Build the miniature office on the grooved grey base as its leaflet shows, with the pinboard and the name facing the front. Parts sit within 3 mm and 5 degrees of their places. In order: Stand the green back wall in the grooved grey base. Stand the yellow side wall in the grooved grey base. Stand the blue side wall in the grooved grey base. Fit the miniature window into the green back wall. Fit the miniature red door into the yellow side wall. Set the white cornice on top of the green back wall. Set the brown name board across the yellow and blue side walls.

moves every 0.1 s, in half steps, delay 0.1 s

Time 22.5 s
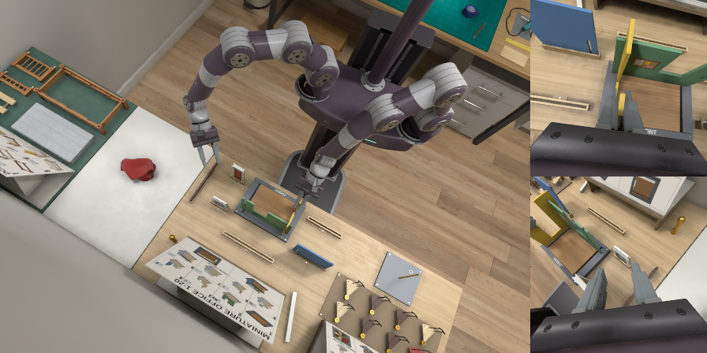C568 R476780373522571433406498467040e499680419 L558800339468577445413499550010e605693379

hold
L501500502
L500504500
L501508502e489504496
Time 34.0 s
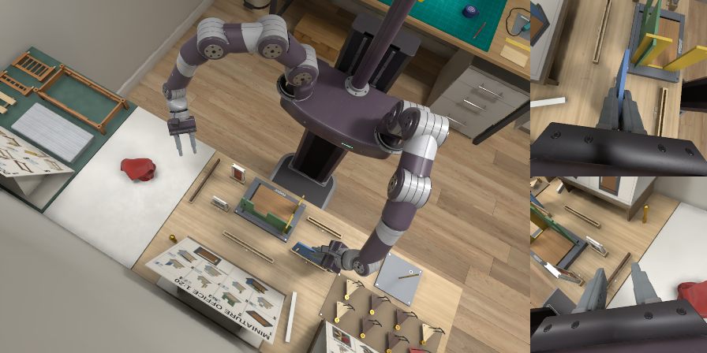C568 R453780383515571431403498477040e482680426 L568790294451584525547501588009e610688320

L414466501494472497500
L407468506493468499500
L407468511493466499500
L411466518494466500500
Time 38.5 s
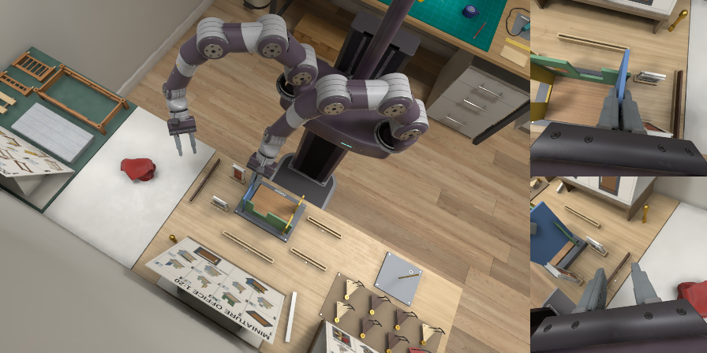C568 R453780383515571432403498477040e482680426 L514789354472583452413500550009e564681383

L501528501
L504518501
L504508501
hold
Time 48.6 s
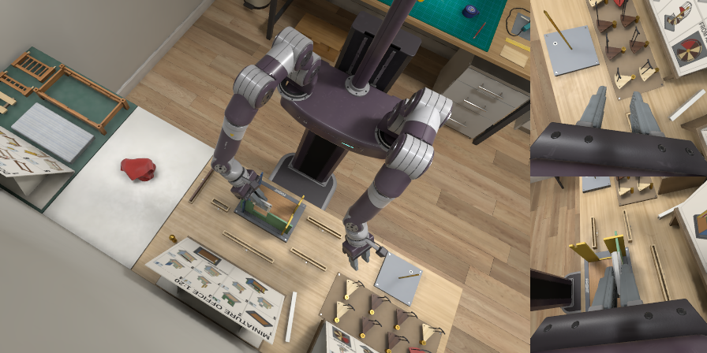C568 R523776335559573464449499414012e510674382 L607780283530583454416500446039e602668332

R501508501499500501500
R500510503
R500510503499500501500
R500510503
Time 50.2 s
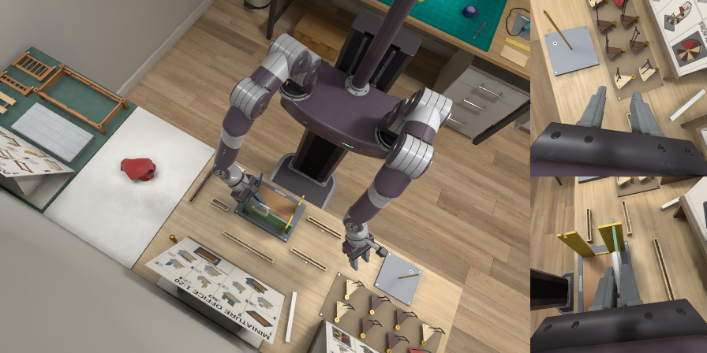C568 R523790335559573464449498414012e507686379 L607780283530583454416500446039e602668332

R500536503
R500530503499500501500
R501524501
R501516501
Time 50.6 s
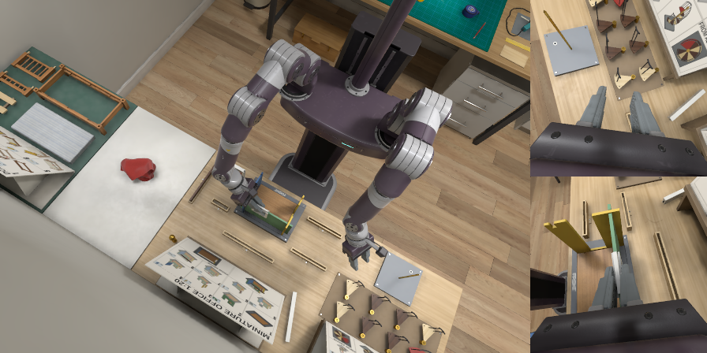C568 R523797335558573464449498414012e507691378 L607780283530583454416500446039e602668332

R501510501
R500506503
hold
hold
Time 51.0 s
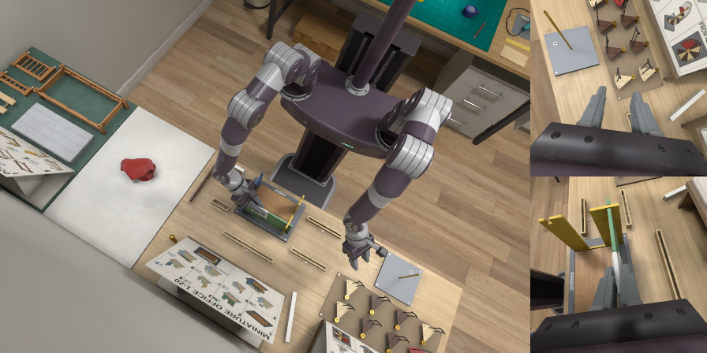C568 R523799335558572463449498414012e506694378 L607780283530583454416500446039e602668332

hold
R501500501500500500515
R501498501500500500521
hold
hold
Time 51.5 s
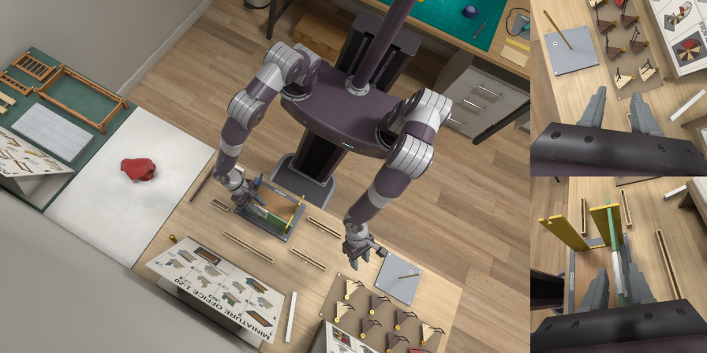C568 R523799335558572463449498414033e506694378 L607780282530583454416500446039e602668332

hold
R500496503
R499486504
R495474506500500500507
R489458509
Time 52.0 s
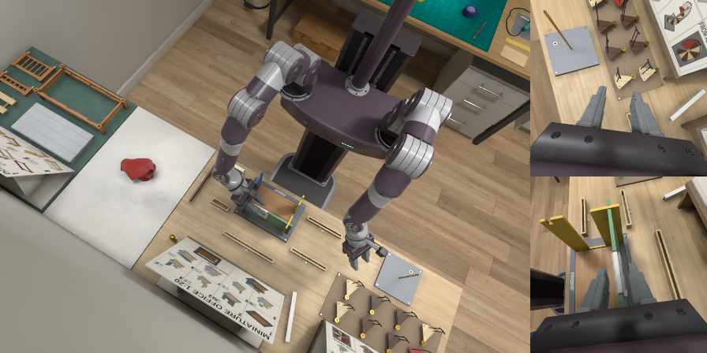C568 R522798335558573463449498414033e506693378 L607780283530583454416500446039e602668332

R485446510500502500503
R483450506506508500500
R484460499510516501500
R487476490514526502500
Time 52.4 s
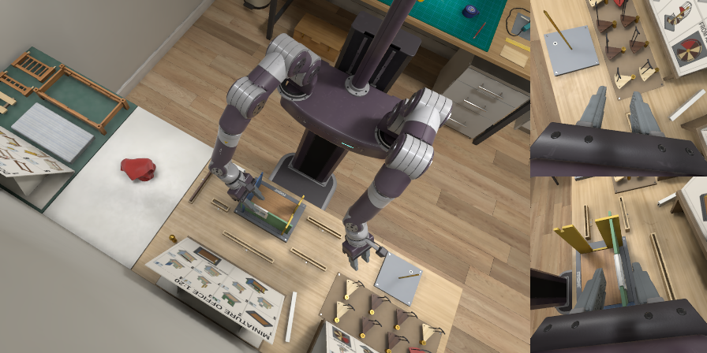C568 R519788336557573463446499416043e506683381 L607780283530583454416500446039e602668332

R491490483519536504500
R491496480519540504500
R490498482519542504500
R490500488517544502500
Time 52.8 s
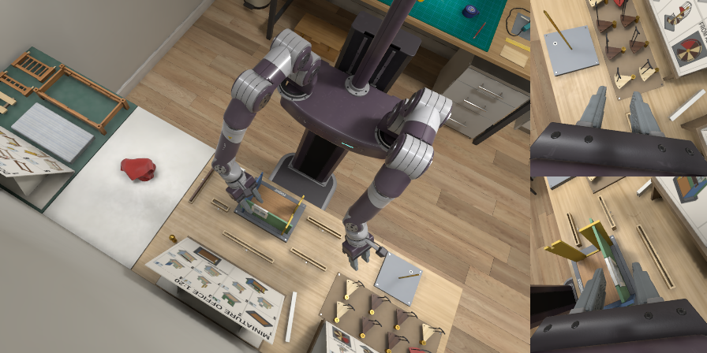C568 R516785333545579459427507432043e509677381 L607780283530583454416500446039e602668332

R488500489516544504500
R488502492516544504500
R490502493516544501500
R490502496513544501500
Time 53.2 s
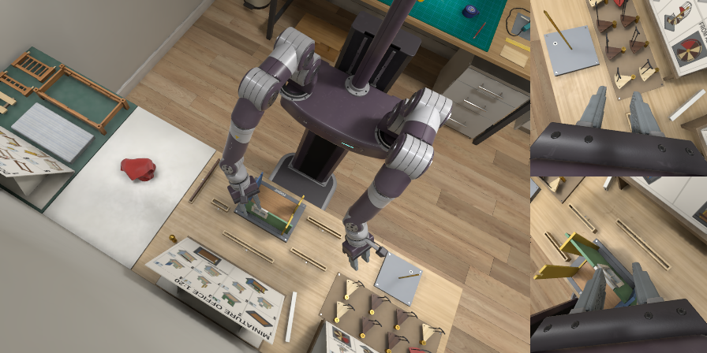C568 R513785330529585457408513463043e514674380 L607780283530583454416500446039e602668332

R489500498513546501500
R489498500513546501500
R489498506510544501500
R490498507509544503500
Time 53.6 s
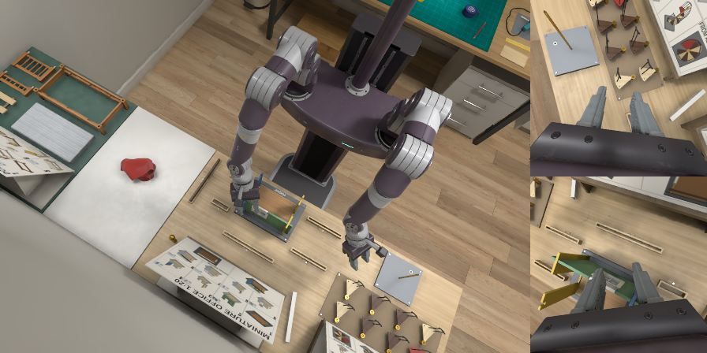C568 R511786329515589458401515498043e518671379 L607780283530583454416500446039e602668332

R489498509509546503500
R489494509507546501500
R490494510507546501500
R492494514507546501500
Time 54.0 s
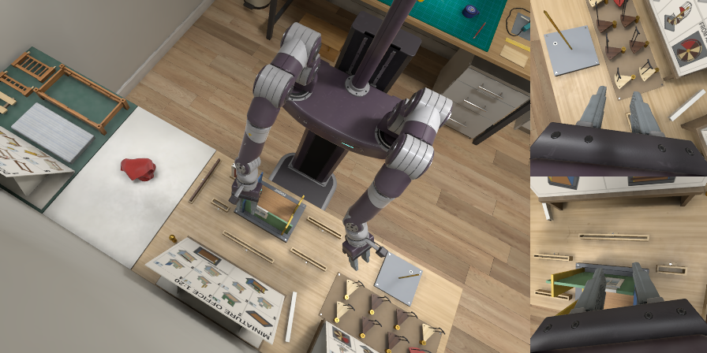C568 R508785330500592460407514533043e523669380 L607780283530583454416500446039e602668332

R491494519504546501500
R492494520503546503500
R492496523504546504500
R494498527506546503500
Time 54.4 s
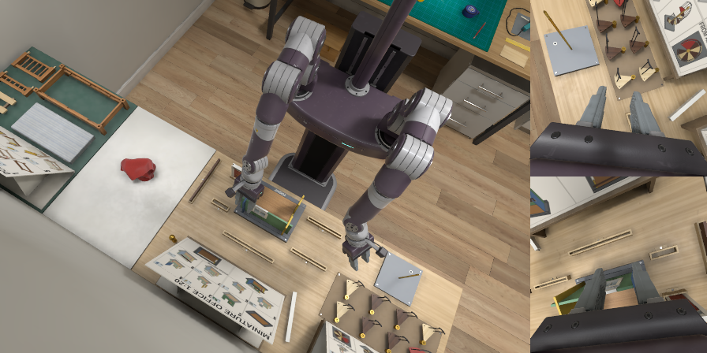C568 R506784334486593466425512565043e528669384 L607780282530583454416500446039e602668332

R497502530504548501500
R497504533504548504500
R497504535503546506500
R500504538503546506500
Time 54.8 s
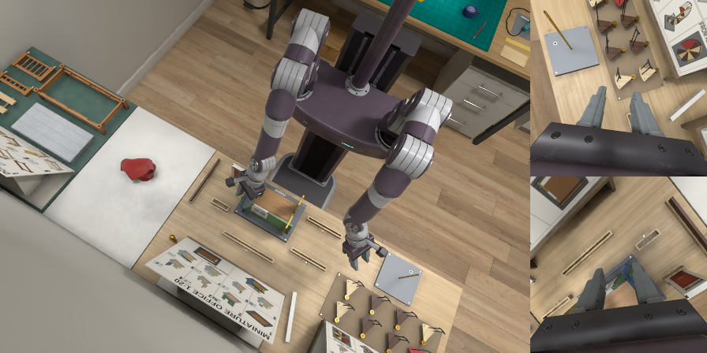C568 R505785340474594477453509588043e534672388 L607780282530583454416500446039e602668332

R501506542504546507500e516510504
R501504545504546507500e513504495
R501502545503546508500e510500490
R503506549505546510500e510504487
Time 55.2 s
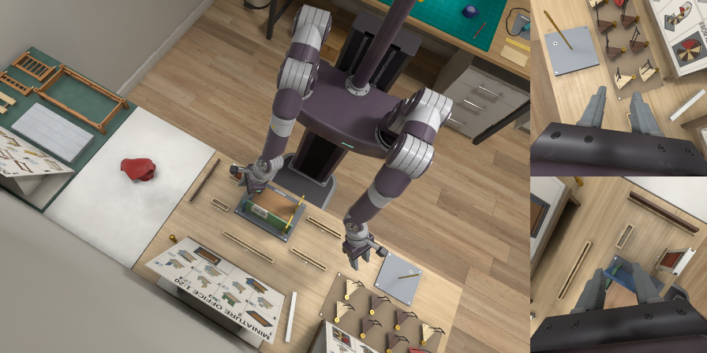C568 R505786349464593490487506599043e537674391 L607780283530583454416500446039e602668332

R504510554506544511500e508508483 Le501500501
R506516558507544513500e509516481
R509520561507544513500e509524481
R509520563509542514500e509524476
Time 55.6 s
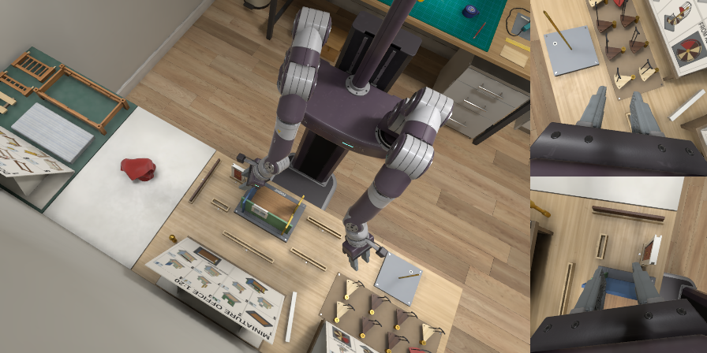C568 R506789360456589507521502598043e540676388 L607780282530583454416500446039e602668332

R509518558508538515500e506522476
R506514544506528511500
R504508528504518507500
R503502517
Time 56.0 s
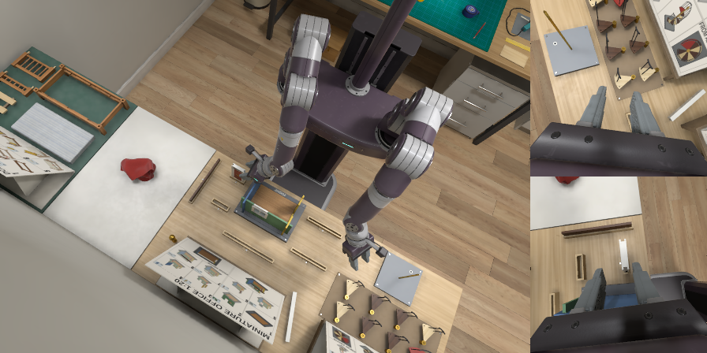C568 R508793372452584525548501588043e541680384 L607780282530583454416500446039e602668332

R502500507501502501500
hold
hold
hold
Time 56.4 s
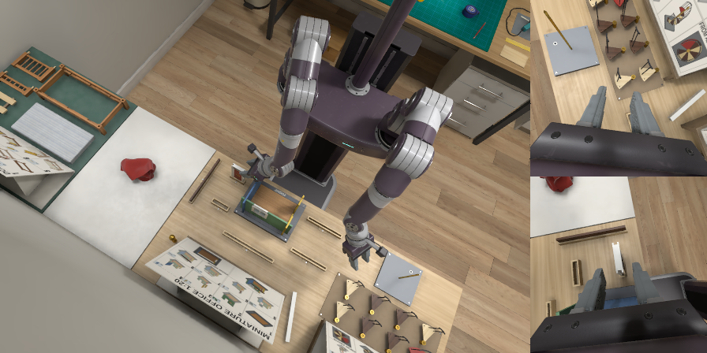C568 R508793374451583528551501586043e541682383 L607780283530583454416500446039e602668333

hold
R499500501
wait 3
R496506504
R493514507499500501488
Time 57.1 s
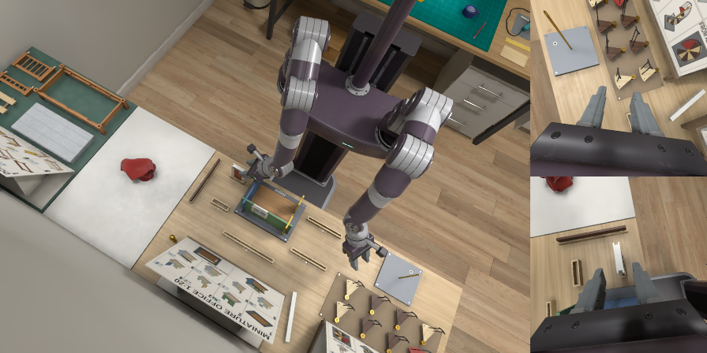C568 R508794374451583528551501586043e541682383 L607780282530583454416500446039e602668333

R488520510
R483526512499500499491e483518489
R483526512e483518489
R488522510e488518492
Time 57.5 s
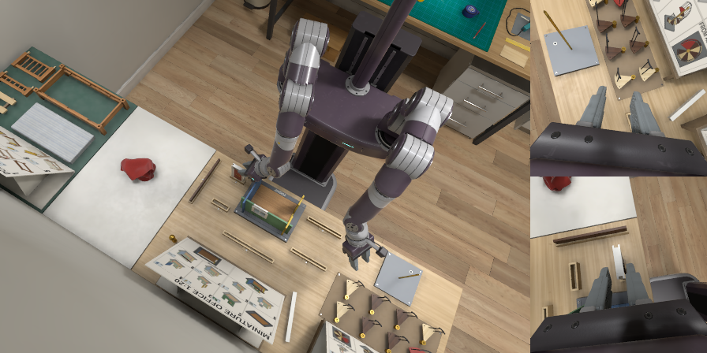C568 R505798375451583528551501586026e539685382 L607780283530583454416500446039e602668332

R492514509
R496506507
R500502503
hold
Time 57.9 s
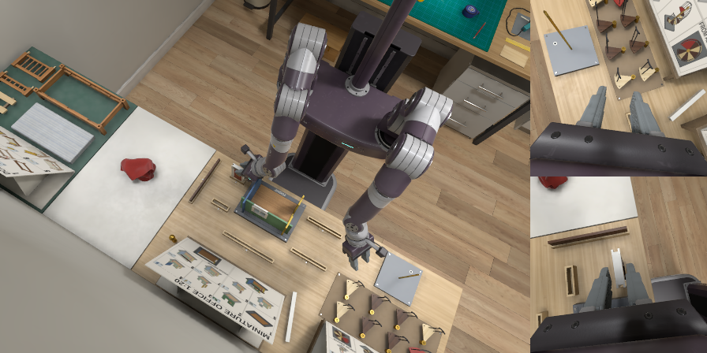C568 R503802377452583528551501586026e537688381 L607780283530583454416500446039e602668333

hold
R499498501500500500474
hold
hold
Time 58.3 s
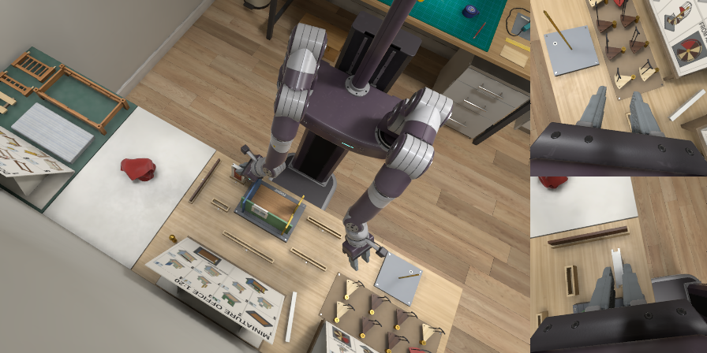C568 R503802377452583528551501586012e537688381 L607780282530583454416500446039e602668333

hold
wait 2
R501492501
R501484501
R500468503
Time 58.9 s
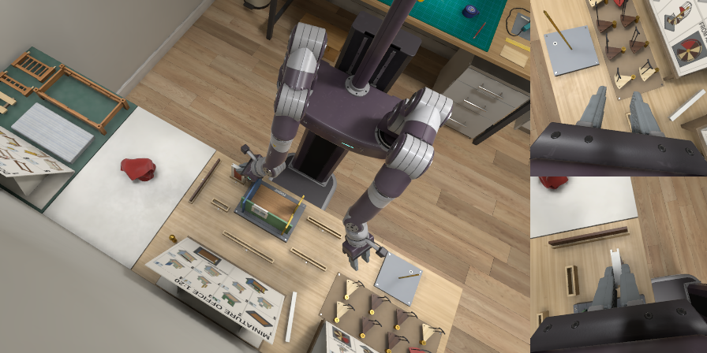C568 R503801377452583527551501586012e537688381 L607780282530583454416500446039e602668333

R500452503
R504436498501498501500
R508424494501492501500
R518416487500484500500
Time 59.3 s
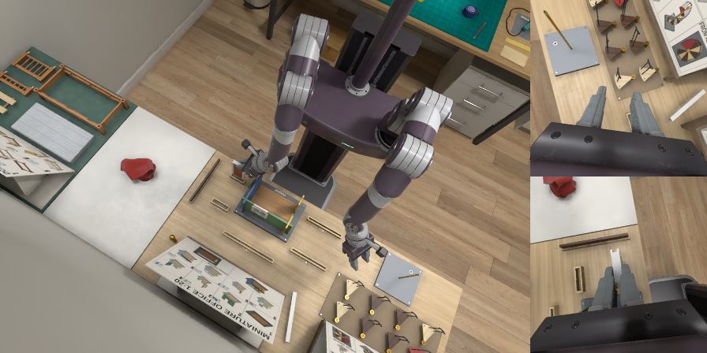C568 R503790376451583526549502587012e538679384 L607780283530583454416500446039e602668333

R526408481500478500500
R530406476501474501500
R533410474503470500500
R536422471503470500500
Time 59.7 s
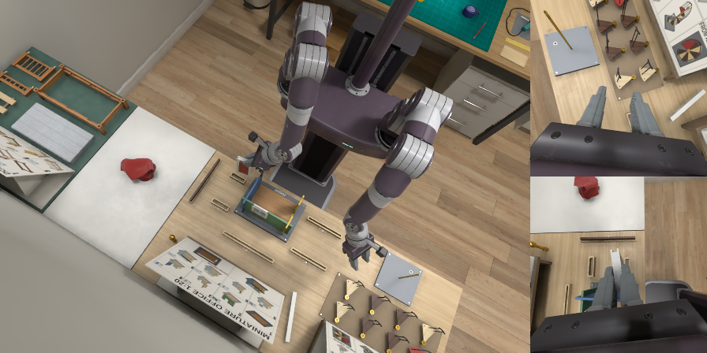C568 R510767370446583515529502596012e546659395 L607780283530583454416500446039e602668333

R537438469501468501500
R539460468500466500500
R540480469501464499500
R541492468501464499500
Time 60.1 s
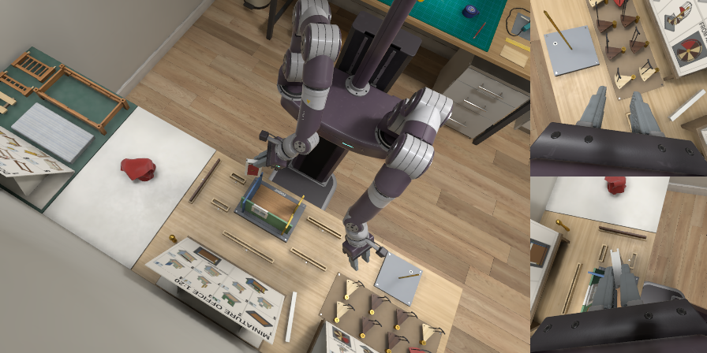C568 R519758363444583501504501600012e551652401 L607780282530583454416500446039e602668332

R543498466500464500500
R543500466500464500500
R544502468499464499500
R544502468499464499500
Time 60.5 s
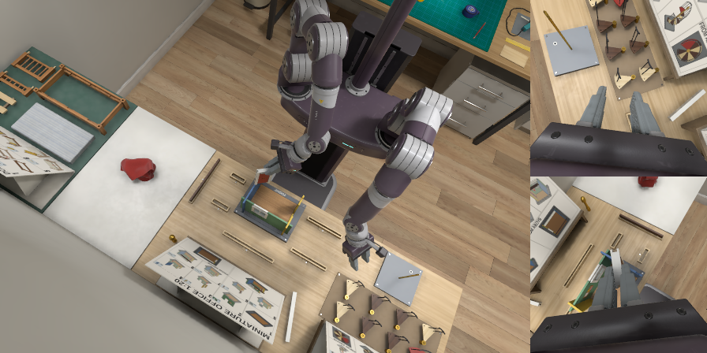C568 R527757356444582488480501598012e554652401 L607780282530583454416500446039e602668332

R544500468500464500500
R544500468500464500500
R544500468500464497500
R546500469500462497500
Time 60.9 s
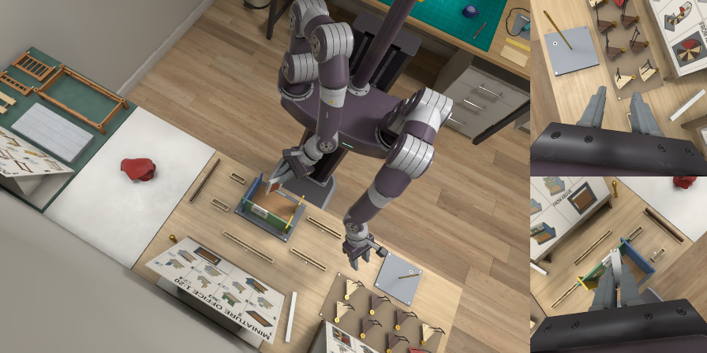C568 R537758349449582474454500589012e557653401 L607780282530583454416500446039e602668332

R546500469499462499500
R544500470499464499500
R544500470500464500500
R546502469499464499500
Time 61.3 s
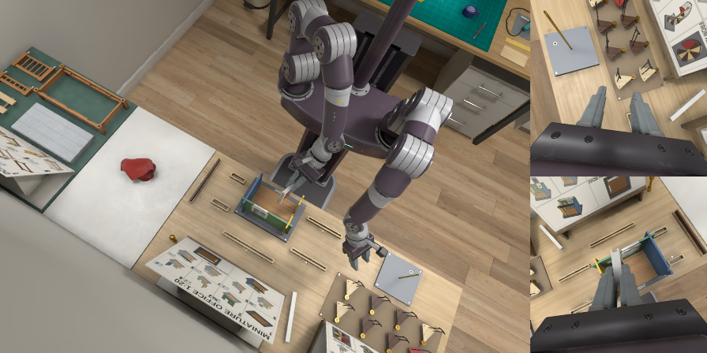C568 R547758341459583461431500573012e559653401 L607780283530583454416500446039e602668333

R544502470499466499500
R536506476499470499500
R528512482499478499500
R517514494500488500500
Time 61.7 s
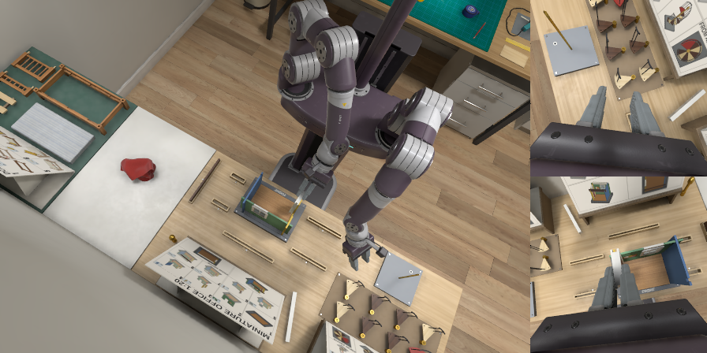C568 R556760335469582452416500554012e560655400 L607780282530583454416500446039e602668332

R507510498500494500500
R503504500
hold
hold
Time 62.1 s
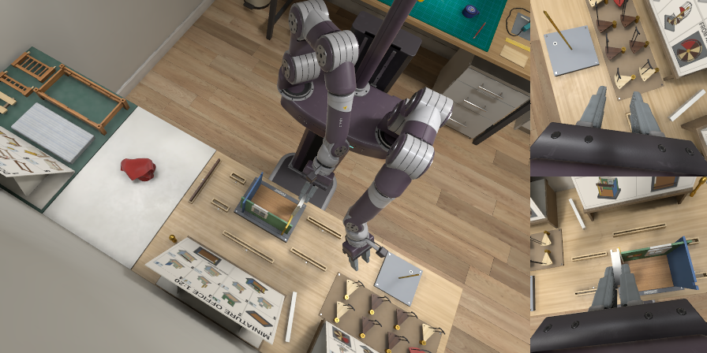C568 R557762334471582451414500551012e561657399 L607780282530583454416500446039e602668332

hold
R500500503
R499504504499500499500
R499508504
R500508506499500499500e500504494
R500508506e501502493
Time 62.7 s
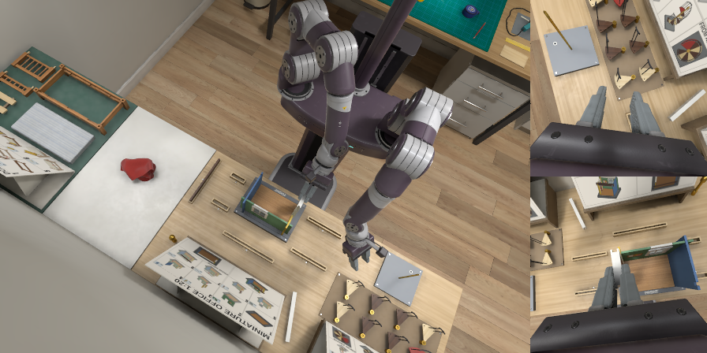C568 R557763334472582451414501551012e561658399 L607780282530583454416500446039e602668332

R500508503e501504493
R500510503e501506493
R500508503e501504493
R500506503499500499500e501504493
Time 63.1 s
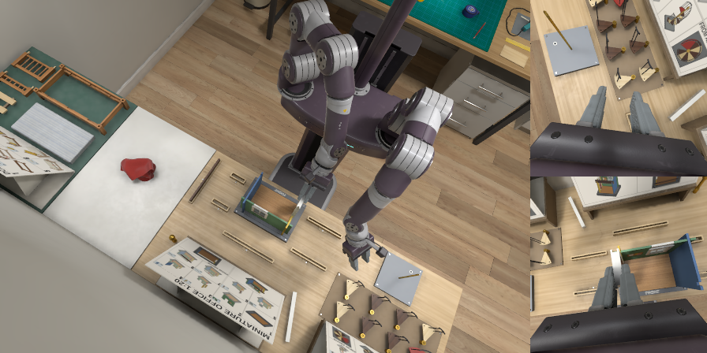C568 R557766334472582450414502551012e561659397 L607780282530583454416500446039e602668332

R500506503e500504494
R499506504
hold
R500498503
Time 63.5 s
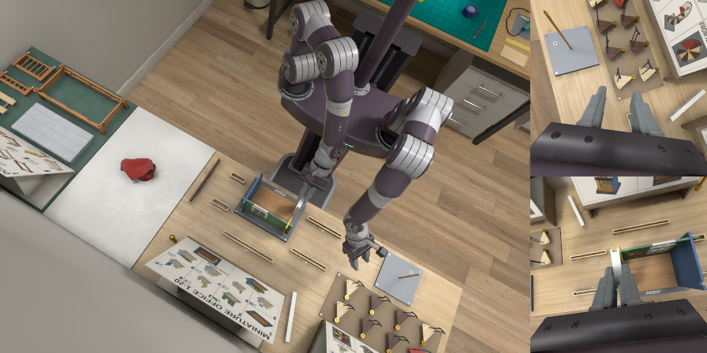C568 R557767334473582450414502551012e562660396 L607780282530583454416500446039e602668332

hold
hold
R500506503
R500514503
R501526501
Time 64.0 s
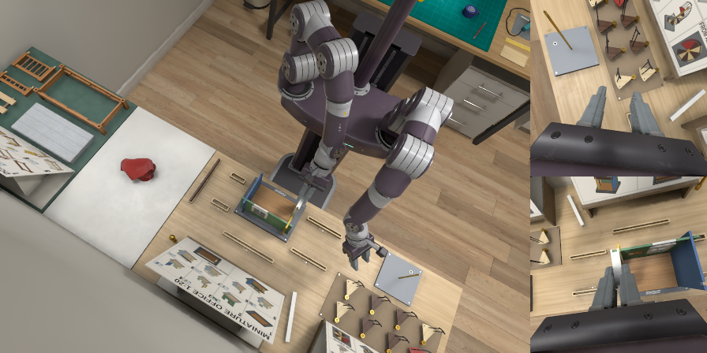C568 R557769334473582450414502551012e562660396 L607780282530583454416500446039e602668332

R501536501
R500542503500498500500
R500544503
R500546503
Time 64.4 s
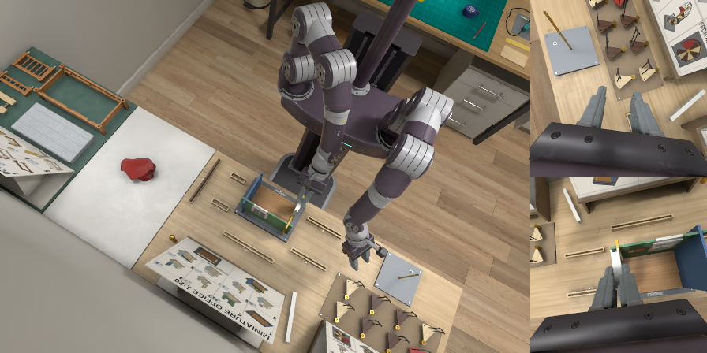C568 R557777334473582450414502550012e563667393 L607780282530583454416500446039e602668332

R503544503
R503544503e508536477
R500544503500500500500e508534471
R501540501e508530474
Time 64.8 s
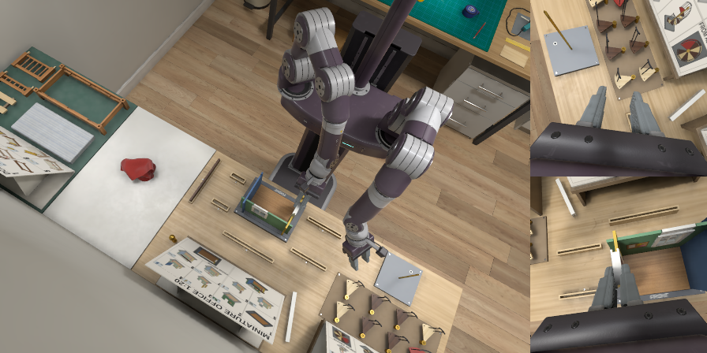C568 R557788334473582450414502550012e564676390 L607780283530583454416500446039e602668332

R501532501
R500522503
R500516503
R500510503
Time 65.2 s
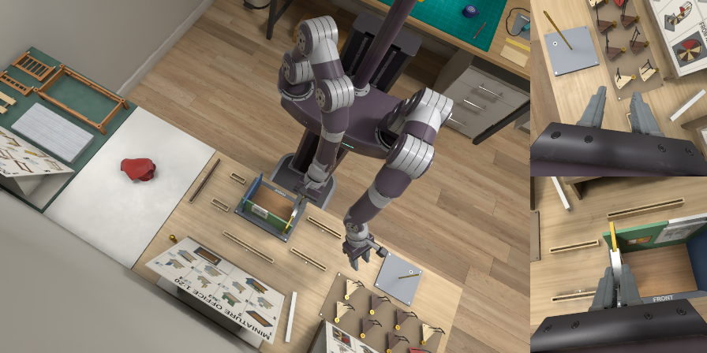C568 R557795334473582450414502550012e566682386 L607780282530583454416500446039e602668333

R500506503
R500502503
hold
hold
R500500503501500499515
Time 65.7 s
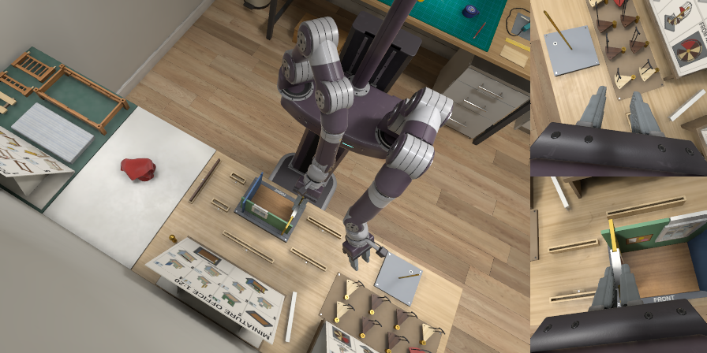C568 R558796334473582450414502550012e566683385 L607780282530583454416500446039e602668333

R500498503501500499521
hold
hold
hold
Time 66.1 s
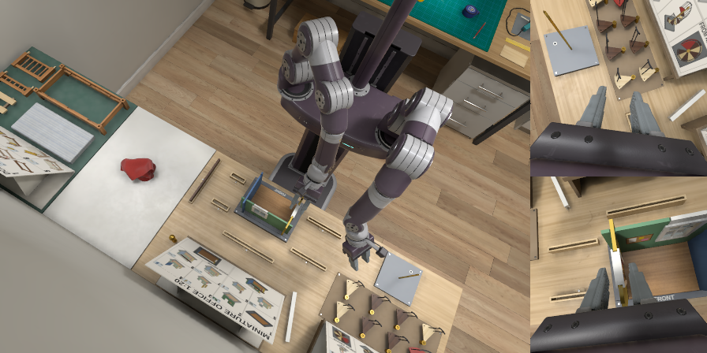C568 R558796334473583451414502550033e566683385 L607780282530583454416500446039e602668333

hold
R499488501 L490506493500504503500
R499474501499500501509 L477518484499510504503
R493458502499502501500 L460532473499518507500
R483446500499506501505 L445542462498526511500
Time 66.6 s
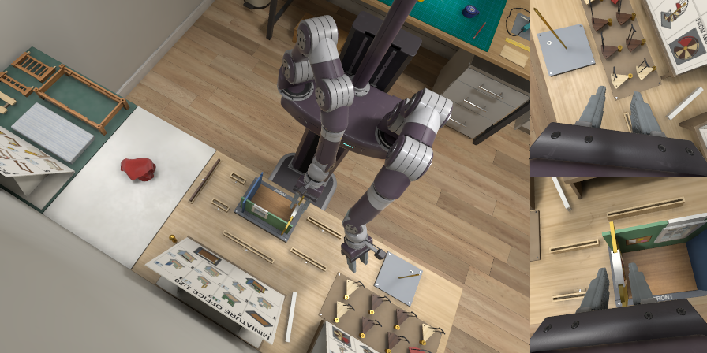C568 R557793334473583451414502550038e565681386 L605782280527584452414499449042e602670332

R462446503500512500500 L435548455496530513500
R439454503500518500500 L431552451496532513504
R415468508500526500500 L429554450496534513500
R401482514500532500500 L429554450498536514500
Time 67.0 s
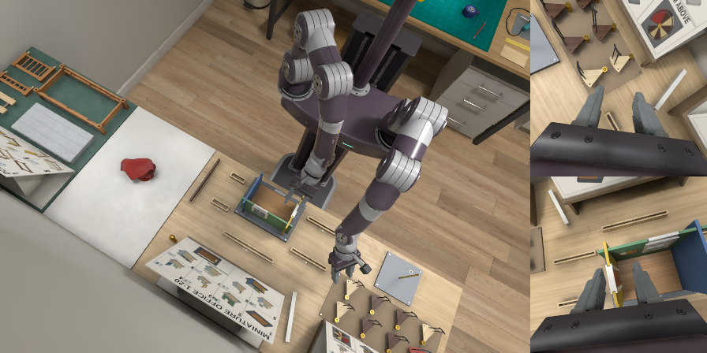C568 R549782334469582452418502557043e561671388 L591793270510584447406491468046e600683327

R397492519500534500500 L431552451496536516500
R396496523500534500500 L431550451496534516500
R396498529500534503500 L429550453496534516500
R398498536500534503500 L429550453495534514503
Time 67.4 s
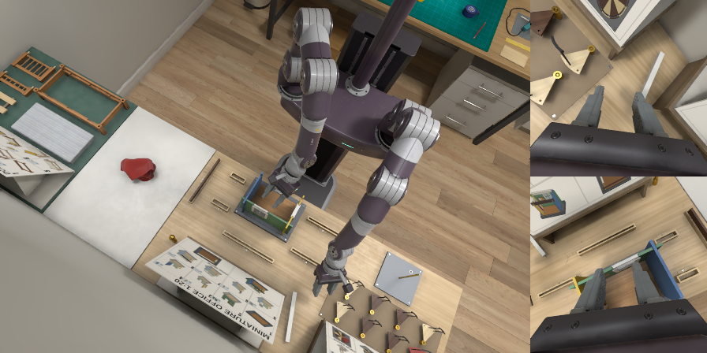C568 R527780337460583461434503575043e550669388 L576806258488583446402481493046e601700324

R402498542500534500500 L435548455496532513500
R405498548500534500500 L441542458496530513500
R407498552501534501500 L454530470496522510500
R408498559501534501500 L470518482497514509500
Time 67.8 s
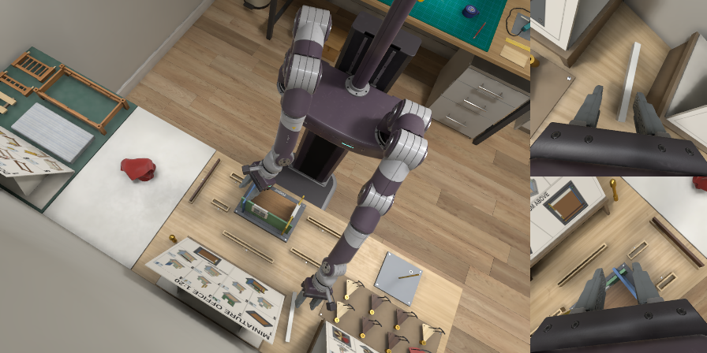C568 R505780346452583472455503589043e540669390 L562817248469581450405473516049e603724324

R414500568500534503500 L486508492497508506500e497512483
R420500573500534503500 Le494490483
R424498577501534501500
R427496580501536501500
